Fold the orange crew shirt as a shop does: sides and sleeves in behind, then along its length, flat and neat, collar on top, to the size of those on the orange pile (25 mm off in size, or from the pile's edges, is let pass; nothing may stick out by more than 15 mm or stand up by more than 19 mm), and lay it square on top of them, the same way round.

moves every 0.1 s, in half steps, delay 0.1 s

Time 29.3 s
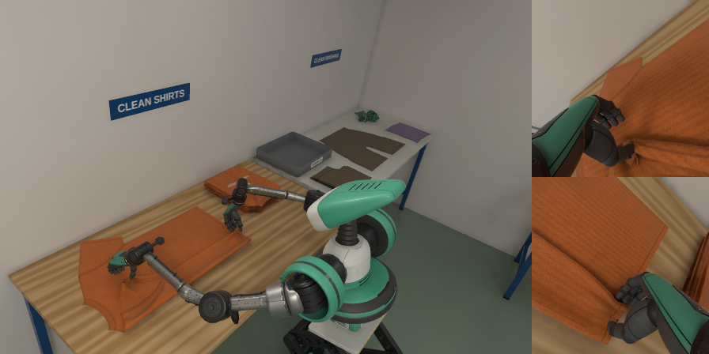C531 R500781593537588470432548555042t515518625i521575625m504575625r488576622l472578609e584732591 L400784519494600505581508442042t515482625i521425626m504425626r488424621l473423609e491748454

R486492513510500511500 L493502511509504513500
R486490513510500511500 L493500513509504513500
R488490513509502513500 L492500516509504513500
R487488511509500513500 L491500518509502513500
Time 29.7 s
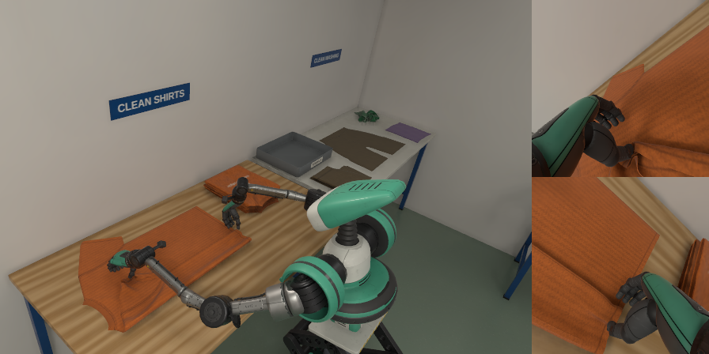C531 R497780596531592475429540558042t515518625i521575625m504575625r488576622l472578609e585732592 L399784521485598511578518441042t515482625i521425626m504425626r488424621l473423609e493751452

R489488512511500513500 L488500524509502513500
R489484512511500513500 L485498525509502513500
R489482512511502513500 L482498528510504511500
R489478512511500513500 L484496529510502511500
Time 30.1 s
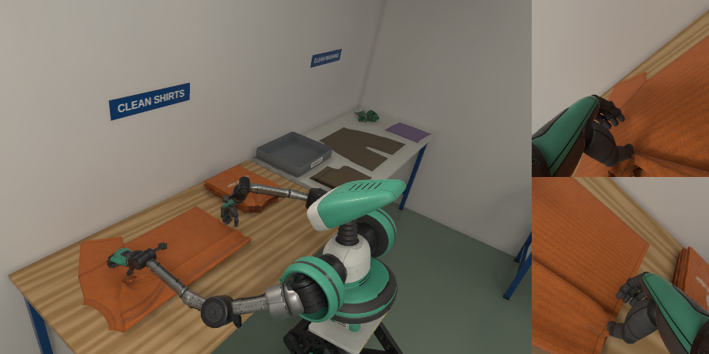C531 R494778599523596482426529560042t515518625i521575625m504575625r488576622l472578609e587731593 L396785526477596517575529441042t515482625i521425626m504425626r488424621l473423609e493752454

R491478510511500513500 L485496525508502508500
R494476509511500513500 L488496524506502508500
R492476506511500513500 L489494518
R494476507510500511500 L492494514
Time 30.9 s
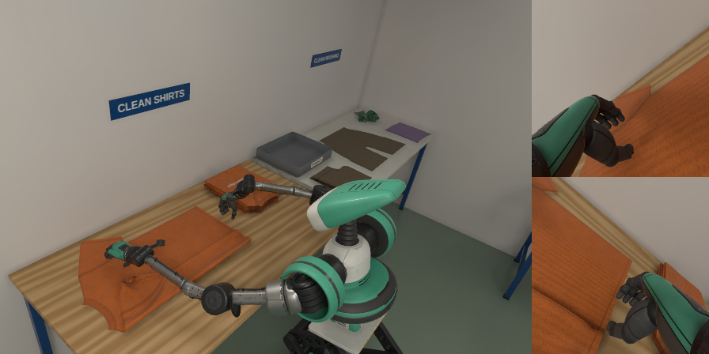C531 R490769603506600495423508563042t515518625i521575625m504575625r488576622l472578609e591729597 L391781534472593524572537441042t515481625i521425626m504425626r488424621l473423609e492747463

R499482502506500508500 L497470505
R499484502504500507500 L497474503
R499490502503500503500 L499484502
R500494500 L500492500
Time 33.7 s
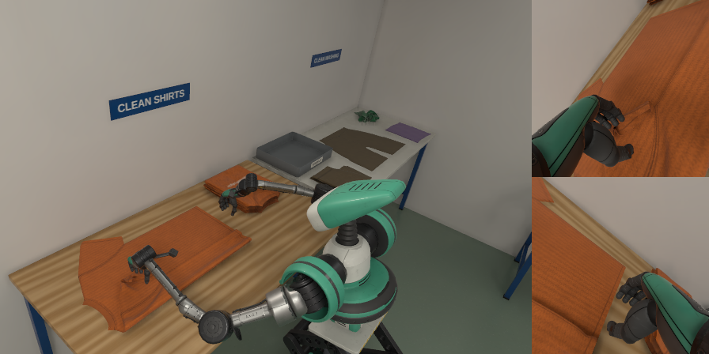C531 R489765604500600500422500563042t515518625i521575625m504575625r488576622l472578609e593728598 L421778510499600501539501408042t515481625i521425626m504425626r488424621l473423609e493749437

L511532490
L508538492
L506538493
L503526497
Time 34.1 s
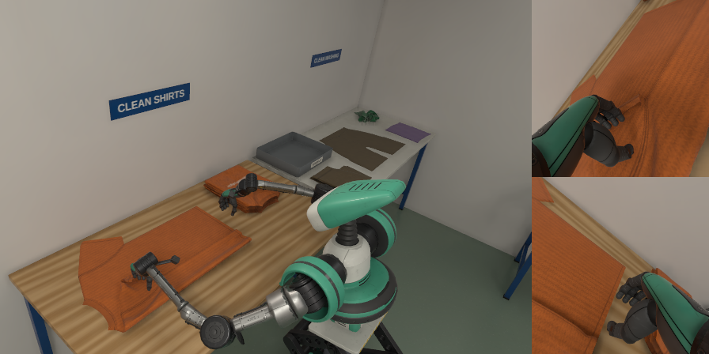C531 R489765604500600500422500563042t515518625i521575625m504575625r488576622l472578609e593728598 L423785508500600500538500408042t515481625i521425626m504425626r488424621l473423609e495752434

hold
hold
L502500501
hold
hold
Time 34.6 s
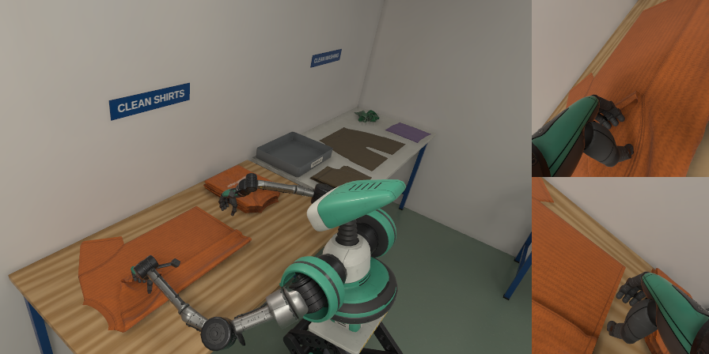C531 R489765604500600500422500563042t515518625i521575625m504575625r488576622l472578609e593728598 L424787508500600500538500408042t515481625i521425626m504425626r488424621l473423609e495753434

L499502502
L497504505
L495504511
L494500515
L493500519
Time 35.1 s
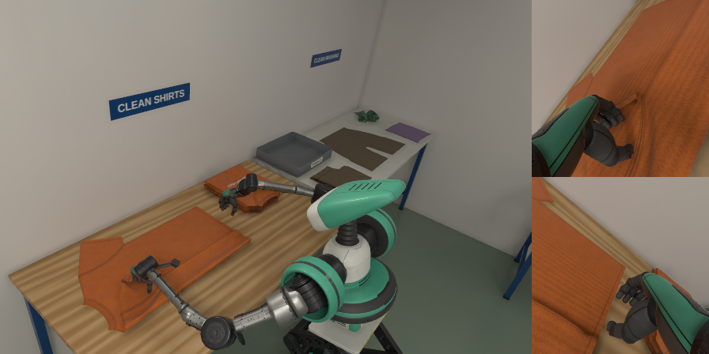C531 R489765604500600500422500563042t515518625i521575625m504575625r488576622l472578609e593728598 L423788509500600500538500408042t515481625i521425626m504425626r488424621l473423609e495753435

L491500518
L491498520
L490500522
L490498522
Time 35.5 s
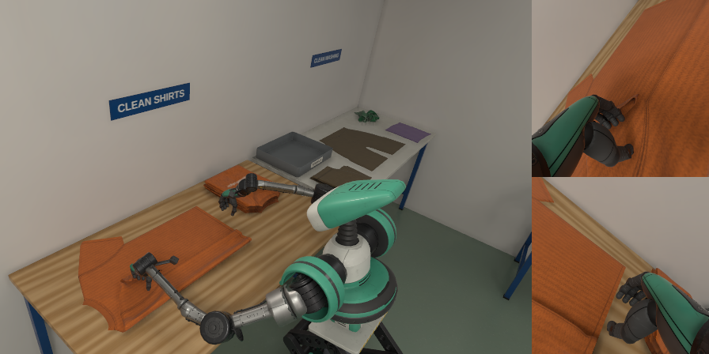C531 R489765604500600500422500563042t515518625i521575625m504575625r488576622l472578609e593728598 L421788513501600500538500408042t515482625i521425626m504425626r488424621l473423609e494753440

L490500522
L488498522
L490500522
L490500522
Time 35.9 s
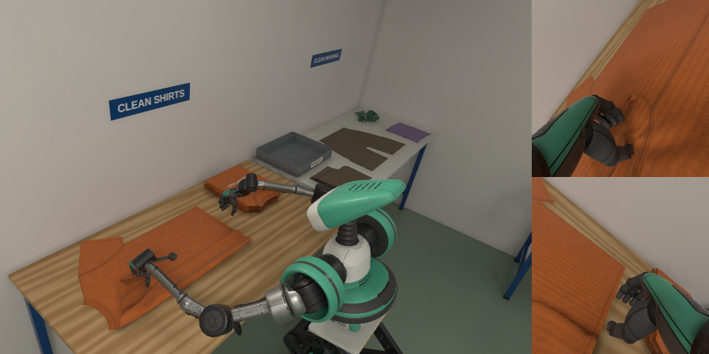C531 R489765604500600500422500563042t515518625i521575625m504575625r488576622l472578609e593728598 L419788517501600500538500408042t515482625i521425626m504425626r488424621l473423609e493751445

L491500520
L491498520
L491498518
L492498516
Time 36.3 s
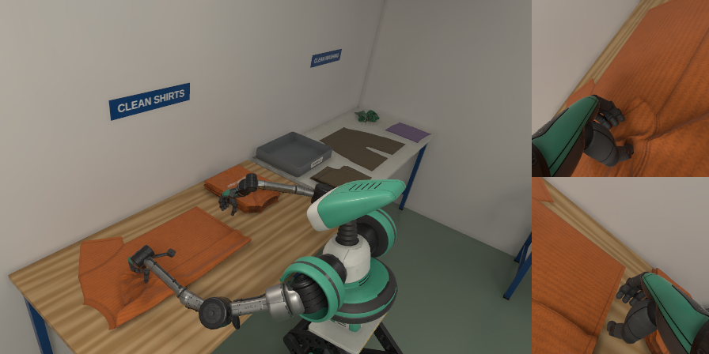C531 R489765604500600500422500563042t515518625i521575625m504575625r488576622l472578609e593728598 L417788522500600500538500407042t515482625i521425626m504425625r488424621l473423609e492749451

L495500511
hold
hold
hold
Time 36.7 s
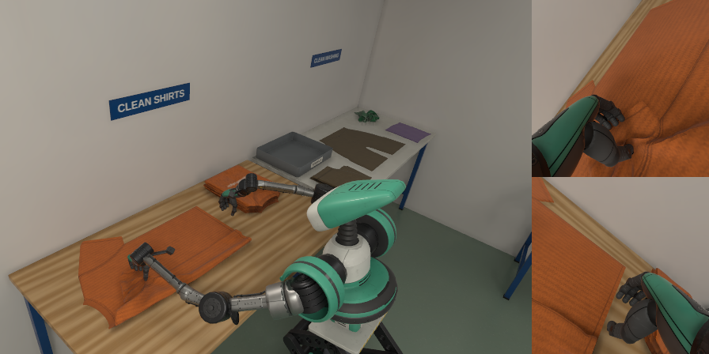C531 R489765604500600500422500563042t515518625i521575625m504575625r488576622l472578609e593728598 L416788524500600500538499407042t515482625i521425626m504425625r488424621l473423609e491748454

hold
L501498498500498500500t500499500i500501500m500501500r500501500
L501500496t500505500i500495500m500495500r500495500l500495500
L502500494t500510500i500490500m500489500r500490500l500490500
L502502492t500515500i500485500m500484500r500485500l500488499
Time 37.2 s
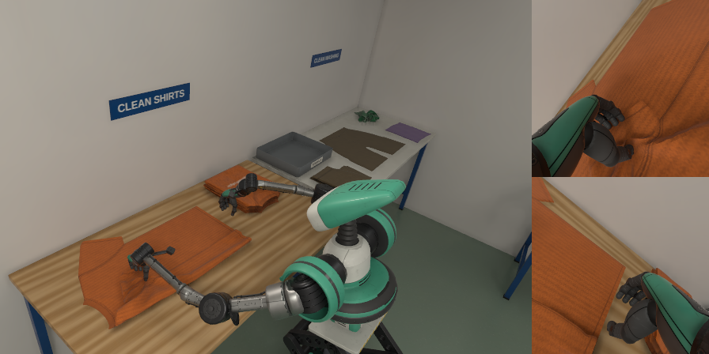C531 R489765604500600500422500563042t515518625i521575625m504575625r488576622l472578609e593728598 L416788524500600500539499408046t515484625i521422626m504423625r488422621l473420610e491748453

L504500493t500517500i500483500m500482500r500484500l500488497
L504500493t500518499i500483499m500482499r500483500l500488496
L503500495m500485499
L504500493m500492499l500494497
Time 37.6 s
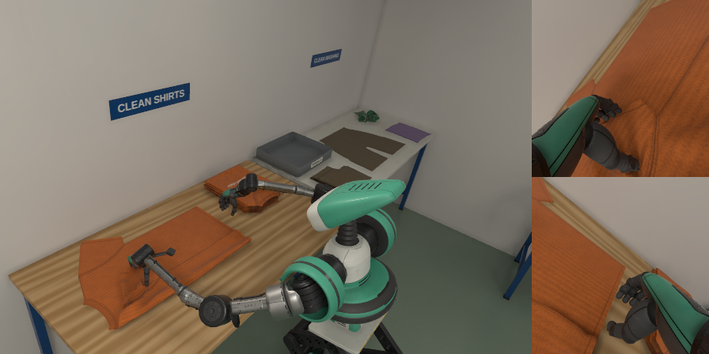C531 R489765604500600500422500563042t515518625i521575625m504575625r488576622l472578609e593728598 L417788522500600500539500408089t515505624i521401626m504400625r488401622l472403606e492749452

L504498493m500499500l500497498
L502498492
L504500493
L504500493m500501500
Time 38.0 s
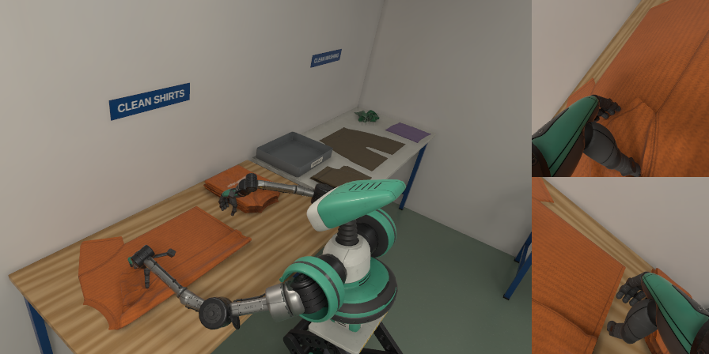C531 R489765604500600500422500563042t515518625i521575625m504575625r488576622l472578609e593728598 L417788521500600500539500408096t515509624i521398625m504397625r488398622l473402605e492750450

L504498493
L504498493
L504498493
L502500492
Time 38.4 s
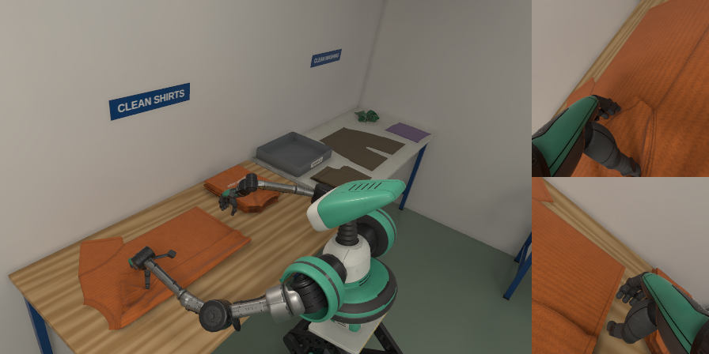C531 R489765604500600500422500563042t515518625i521575625m504575625r488576622l472578609e593728598 L418788520500600500539500408096t515509624i521398625m504397625r488398622l473402606e492750448

L502500492
L504500493
L504498493
L503498495
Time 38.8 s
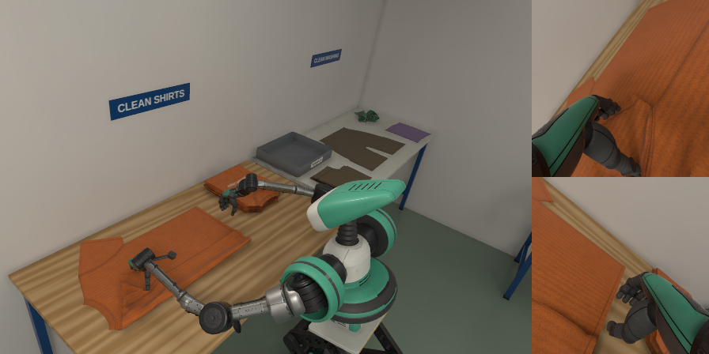C531 R489765604500600500422500563042t515518625i521575625m504575625r488576622l472578609e593728598 L418788518500600500539500408096t515509624i521398625m504397625r488398622l473402606e493751447

hold
L501500498
L501500498
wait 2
L503500497
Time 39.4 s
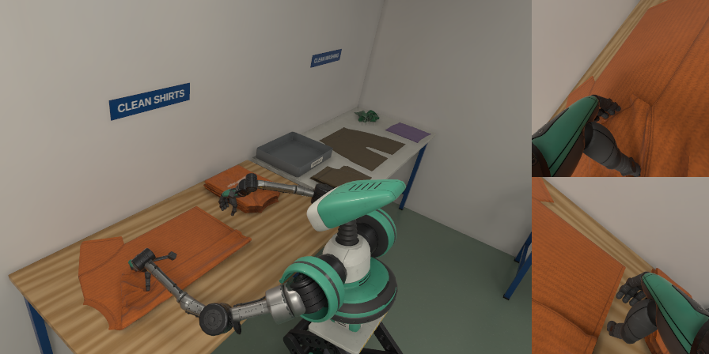C531 R489765604500600500422500563042t515518625i521575625m504575625r488576622l472578609e593728598 L419788517500600500539500408096t515509624i521398625m504397625r488398622l473402606e493751446

L506500493
L506498491
L506498491
L506498493
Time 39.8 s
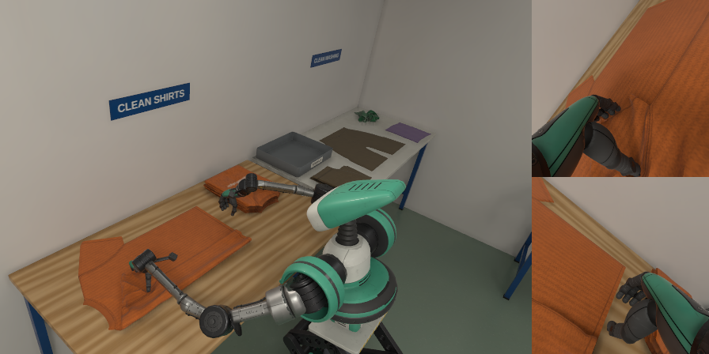C531 R489765604500600500422500563042t515518625i521575625m504575625r488576622l472578609e593728598 L420788516500600500539500408096t515509624i521398625m504397625r488398622l473402606e493752444

L508500492
L508500492
L506498491
L503494495
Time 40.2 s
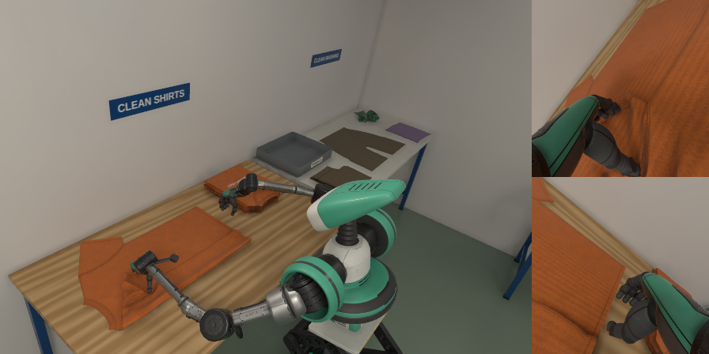C531 R489765604500600500422500563042t515518625i521575625m504575625r488576622l472578609e593728598 L421788515500600500539500408096t515509624i521398625m504397625r488398622l473402606e494753442

L502490499
L500484500
L500474500
L500464500
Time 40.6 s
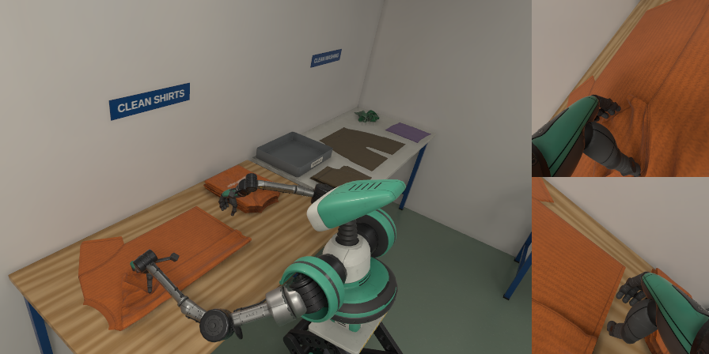C531 R489765604500600500422500563042t515518625i521575625m504575625r488576622l472578609e593728598 L421786514500600500539500408096t515509624i521398625m504397625r488398622l473402606e494752441

L502454501
L502446501e490476497
L500440500
L500442500
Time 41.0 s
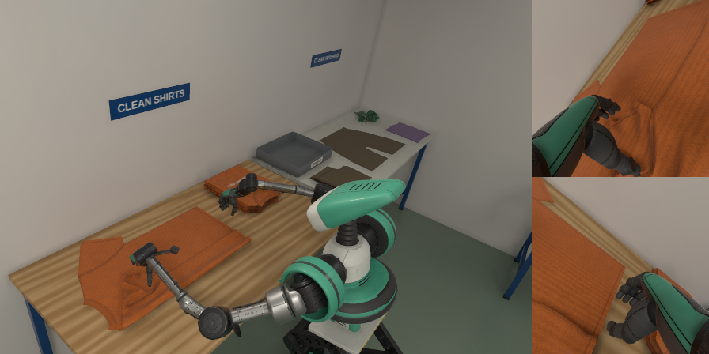C531 R489765604500600500422500563042t515518625i521575625m504575625r488576622l472578609e593728598 L421776514500600500539500408096t515509624i521398625m504397625r488398622l473402606e492749441

L500450500
L500470500
L500488500
hold
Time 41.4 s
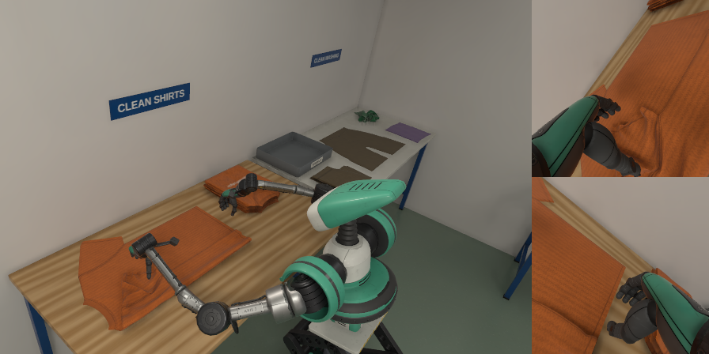C531 R489765604500600500422500563042t515518625i521575625m504575625r488576622l472578609e593728598 L421768514500600500539500408096t515509624i521398625m504397625r488398622l473402606e491745441

hold
L491498502504498501500
L482498506507494504500
L475500508509492504500
L473502508509492504500
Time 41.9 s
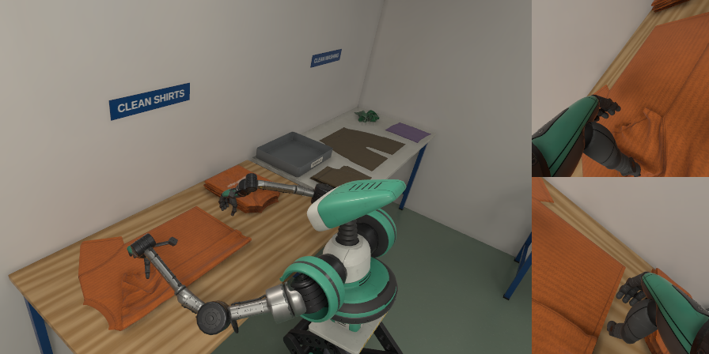C531 R489765604500600500422500563042t515518625i521575625m504575625r488576622l472578609e593728598 L419768515499600503541503409096t515509624i521398625m504397625r488398622l473402605e491745442

L471500509509490504500
L470502511511490507500
L468504512511488507500
L466506512513486507500
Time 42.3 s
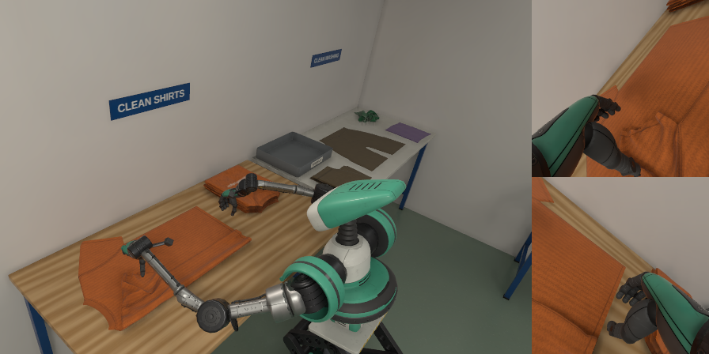C531 R489765604500600500422500563042t515518625i521575625m504575625r488576622l472578609e593728598 L413769518495599509547511412096t515509624i521398625m504397625r488398622l473402605e491745444

L464504513513486507500
L464508513513486507500
L461508515512486509500
L462510513512484509500
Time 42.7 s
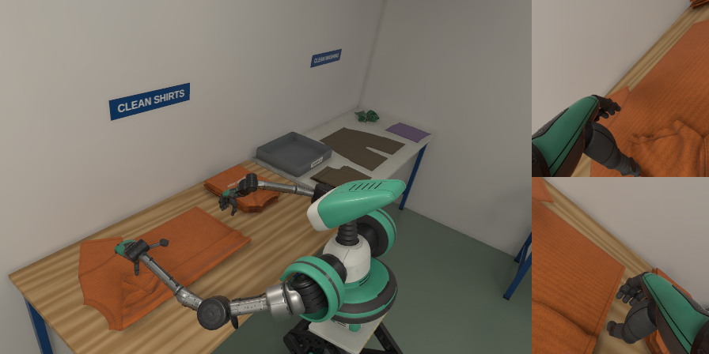C531 R489765604500600500422500563042t515518625i521575625m504575625r488576622l472578609e593728598 L405770521490598517554520419096t515509624i521398625m504397625r488398622l473402605e491746447

L464510513512484509500
L465512514510484509500
L465512514510486511500
L467514514510486511500
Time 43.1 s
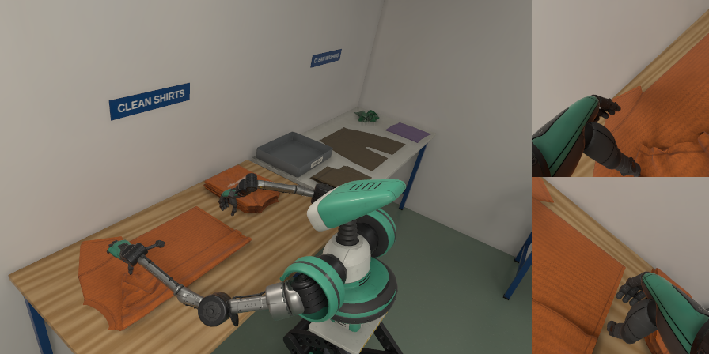C531 R489765604500600500422500563042t515518625i521575625m504575625r488576622l472578609e593728598 L397773524482596523561529427096t515509624i521398625m504397625r488398622l473402605e491747451

L470520511508486508500
L477524510506488508500
L483526508505492505500
L490528506
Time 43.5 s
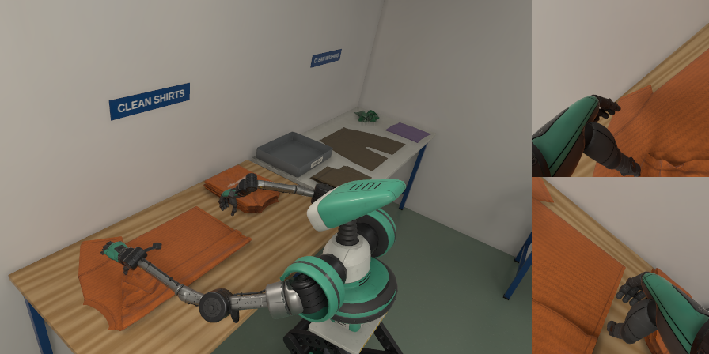C531 R489765604500600500422500563042t515518625i521575625m504575625r488576622l472578609e593728598 L391777526474593526566536434096t515509624i521398625m504397625r488398622l473402605e491747455

L496530501
L498530499499498502500
L494522498
L488510497
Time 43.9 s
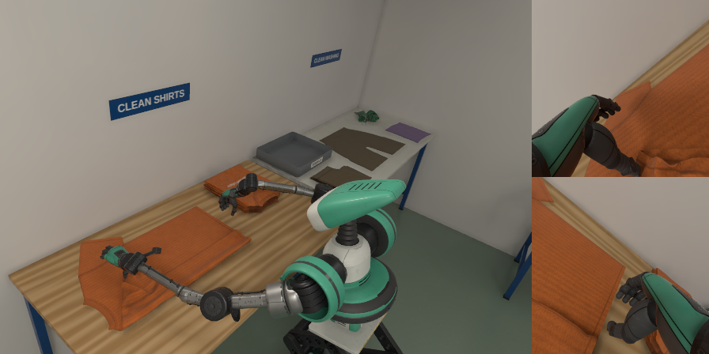C531 R489765604500600500422500563042t515518625i521575625m504575625r488576622l472578609e593728598 L390783527473593526566538435096t515509624i521398625m504397625r488398622l473402605e492748458

L482500497
L480498497
L477496494500498500500
L479498494
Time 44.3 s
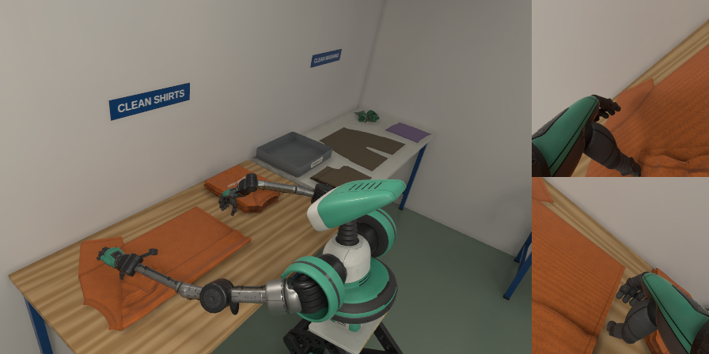C531 R489765604500600500422500563042t515518625i521575625m504575625r488576622l472578609e593728598 L387783526473593526566537435096t515509624i521398625m504397625r488398622l473402605e491744462

hold
L499500502
hold
hold
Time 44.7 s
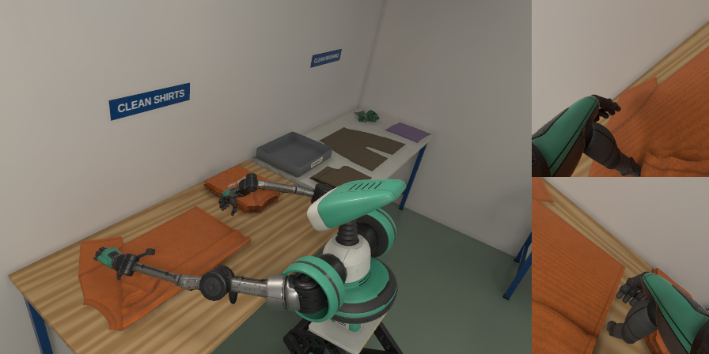C531 R489765604500600500422500563042t515518625i521575625m504575625r488576622l472578609e593728598 L385783526473593526566537435096t515509624i521398625m504397625r488398622l473402605e490736468

hold
hold
L501486498499500498500t500495500i500504500m500504500r500503500l499504502
L509476498495500495500t500490500i500510500m500509500r500509500l499509504
L515468498494498492500t500486500i500513500m500513500r500512500l500512503
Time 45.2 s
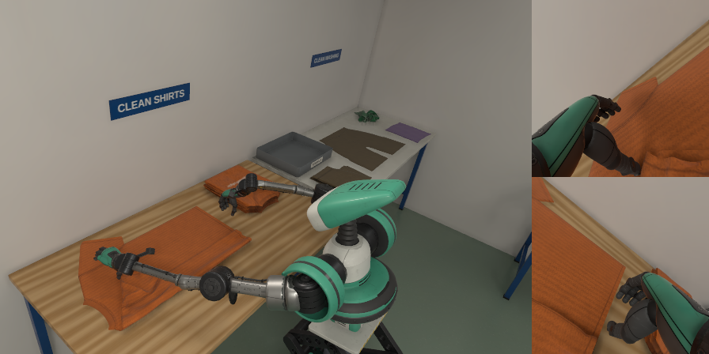C531 R489765604500600500422500563042t515518625i521575625m504575625r488576622l472578609e593728598 L385782526474593525567536435090t515506624i521401625m504400625r488400622l473405607e490736467

L522474495492498492500t500487500i500512500m500513500r500512500l500512502
L522474493492496490500t500486500i500513500m500512500r500512500l500512500
L525482492488496489500t500487500i500513500m500512500r500512500l500509500
L527490492487496486500t500488500i500512500m500512500r500512500l500503500e495500478
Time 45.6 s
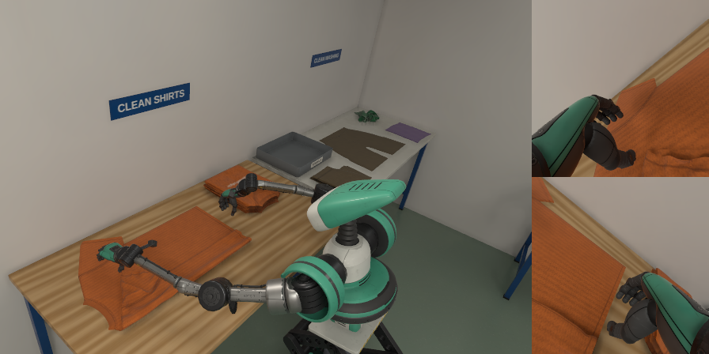C531 R489765604500600500422500563042t515518625i521575625m504575625r488576622l472578609e593728598 L389777525480596519571528435056t515488624i521418625m504416625r488416622l472421609e490741461

L529494491488496484500t500497500i500505500m500506500r500505500l500502500e495496480
L532498490488496484500t500498500i500503500m500505500r500505500e497498487
Re501506498 L532496490488496484500t500502500i501500500m500499500e500496492
L530500489488498484500t500493499i500504499m500501500r500503500e499496496
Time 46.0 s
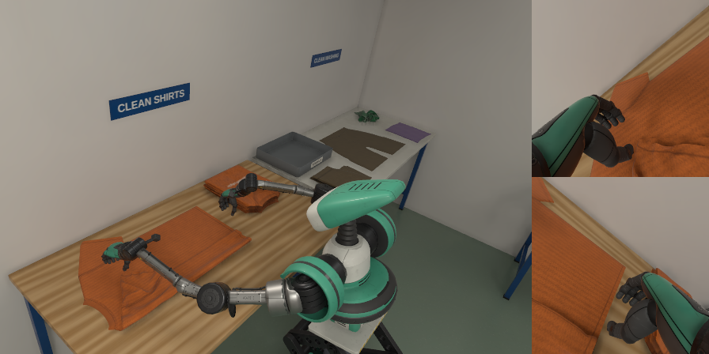C531 R489765604500600500422500563042t515518625i521575625m504575625r488576622l472578609e593728598 L395776522489599510575515435040t515482624i521427625m504426625r488425622l472424609e489741457

L528500489488498484500t500499500i500501500m500502500
L523500490489498487500t500495500i500502500m500502500
L521498491490498489500t501486497i500507499m500504499
L514498495t500498500i500501500m500501500
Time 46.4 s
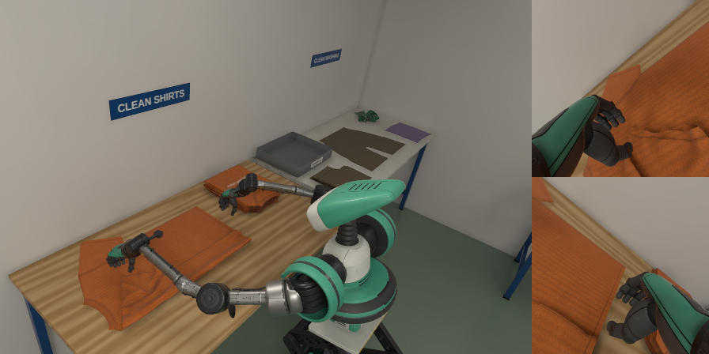C531 R489765604500600500422500563042t515518625i521575625m504575625r488576622l472578609e593729598 L401776520498600502577503436034t515477624i521429625m504427625r488427622l472424609e489741456

Lt500504501i500497501
Li500495501m500499501
hold
Lt500502500
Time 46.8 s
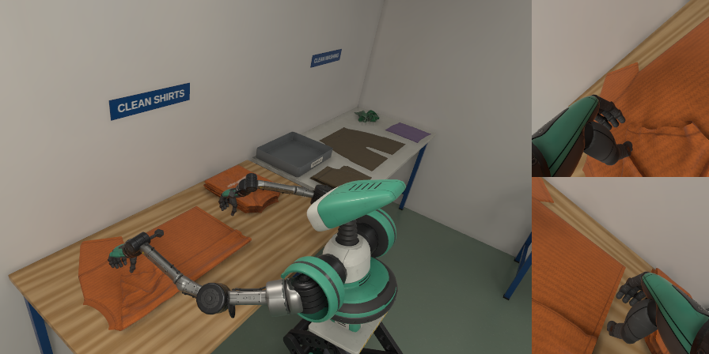C531 R489765604500600500422500563042t515518625i521575625m504575625r488576622l472578609e593729598 L402776519500600500577500436035t515478624i521428625m504428625r488427622l472424609e489740456

hold
L502498499
R502500499 L505498497501498498500 B501501499
R504500499 L507500496 B502503498
R504500499 L507500496 B503504497
R504500499500498500500 L508502492 B503505496
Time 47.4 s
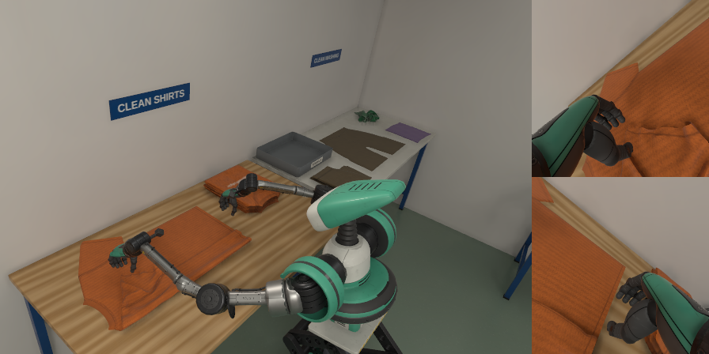C531 R489765604500600500423500563042t515518625i521575625m504575625r488576622l472578609e593729598 L402776519500600500577500437036t515479624i521428625m504428625r488427622l472424609e488741455

R507498498 L511498490500498500500 B504506496
R509498496 L515498491 B504507495
R508498494500498500500 L515500489500498500500 B505507495
R507500496 L515500489500498500500 B505508494
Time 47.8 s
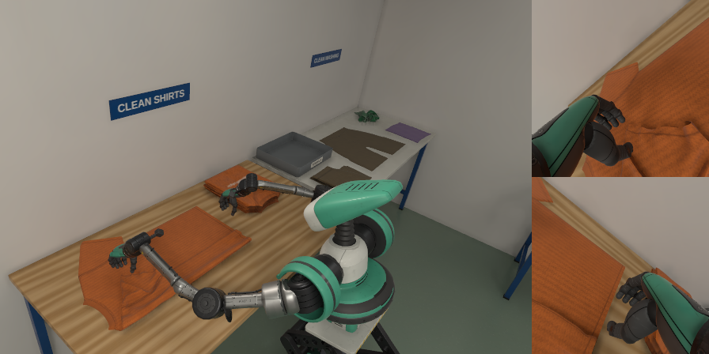C531 R489765604500600500423500563042t515518625i521575625m504575625r488576622l472578609e593730598 L402776519500600500577500437036t515479624i521428625m504428625r488427622l472424609e486743452

R509500496500496500500 L518500488 B506509494
R512500495 L520500487500498500500 B507510493
R512498495500496500500 L521500485500496500500 B507511492
R512498495 L522500485 B507512492
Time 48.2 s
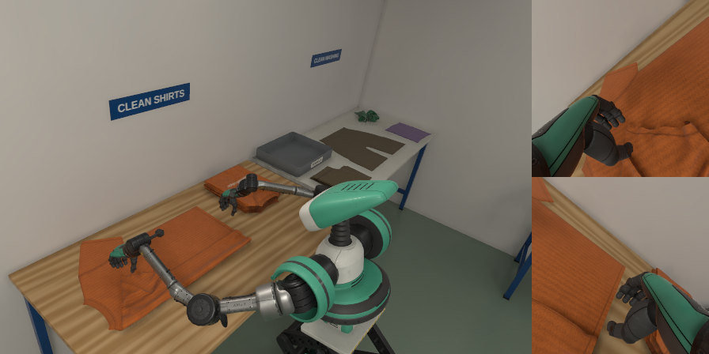C531 R489765604500600500423500563042t515518625i521575625m504575625r488576622l472578609e593730598 L402776519500600500577500436036t515479624i521428625m504428625r488427622l472424609e482746448

R512500495500496500500 L525500484501496498500 B508512492
R514498493 L525498482 B509512491
R514500495500496500500 L525500484500498500500 B509513490
R516500496500496500500 L527500484498496499500 B509514490
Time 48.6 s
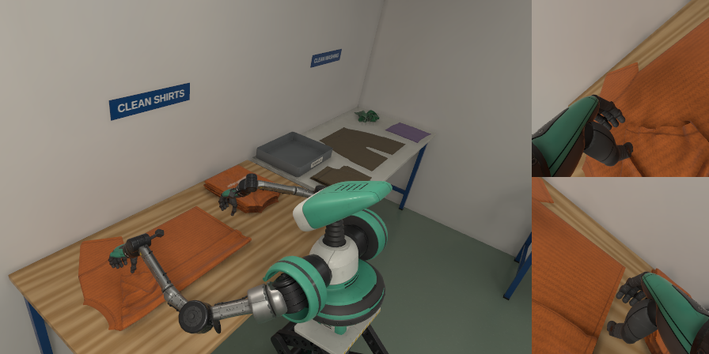C531 R489765603500600500422500563042t515518625i521575625m504575625r488576622l472578609e592730597 L402776519500600501577500437036t515479624i521428625m504428625r488427622l472424609e477748442

R515498491500496500500 L528498480 B509514490
R515498491500496500500 L528498480501496498500 B509514490
R517500492500496500500 L530500481500496500500 B510515490
R518500494500496500500 L530500481500496500500 B510515489
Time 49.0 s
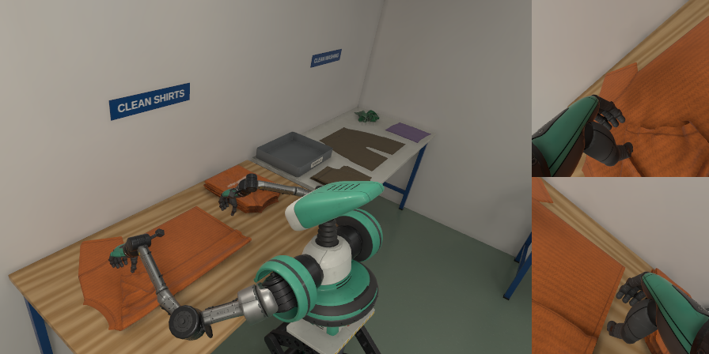C531 R489765603500600500423500563042t515518625i521575625m504575625r488576622l472578609e593731597 L402776519500600500577500437036t515479624i521428625m504428625r488427622l472424609e471749437

R514500493498496499500 L528500480498496499500 B510515489
R516500494500494500500 L530500481501496498500 B510515489
R519498492500494500500 L532496479501496498500 B510516489
R517500492 L530500479501496498500 B510516489
